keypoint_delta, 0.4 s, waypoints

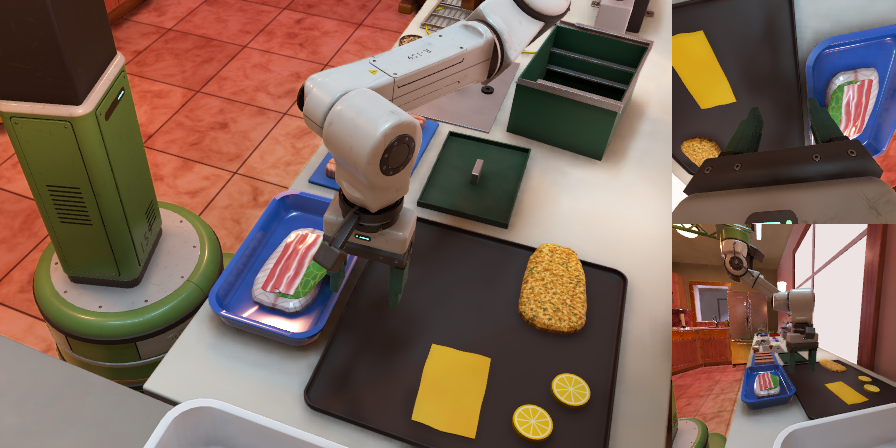R 39 630 549, 0 100 1, -94 0 34, 63. Base. Camera 1559, 0 69 72, 100 0 0

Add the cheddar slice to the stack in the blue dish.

R593512409523499492478499505 B500500500
